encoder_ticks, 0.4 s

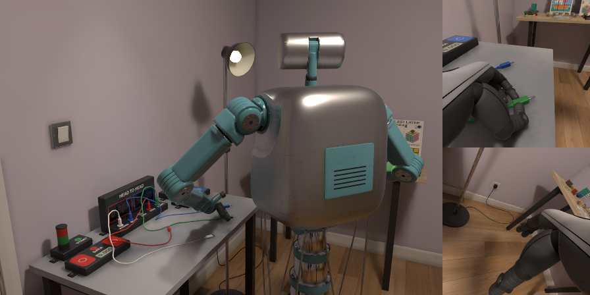R joints -14 38 -7 104 21 -43 20, 367 -360 -12, 0 0 -100, 100 0 0, 96, tips 15 -12 123, 21 106 124, 4 106 125. L joints 20 47 -58 90 92 -16 -3, 379 147 -1, -16 -63 -76, -97 26 0, 1, tips 18 -35 106, 18 -57 108, 7 -44 69. Torso joints 378. Base. Camera -921 712 657, 90 -37 -23, -38 -92 -1
1886,2479,1973,3228,2292,1557,2275,96,15,-12,123,21,106,124,4,106,125,2274,2585,1383,3066,3096,1869,2011,1,18,-35,106,18,-57,108,7,-44,69,378,0,0,2048

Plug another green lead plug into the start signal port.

1886,2479,1973,3228,2292,1557,2275,96,15,-12,123,21,106,124,4,106,125,2291,2626,1365,3139,2848,1859,2272,0,21,-59,89,24,-34,89,7,-44,65,378,0,0,2048
